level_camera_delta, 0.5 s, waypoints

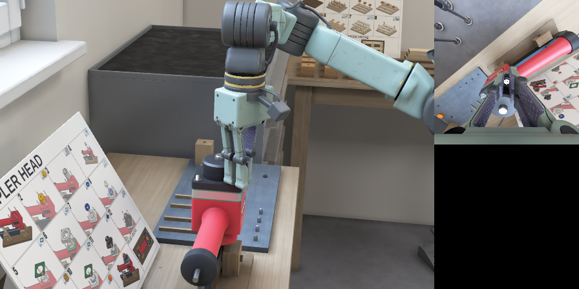R 50 428 1031, 0 100 0, -70 0 -71, 9. Base. Camera 628, 1 34 94, 100 -3 0

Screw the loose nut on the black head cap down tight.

R501500503500466500505 B500500500
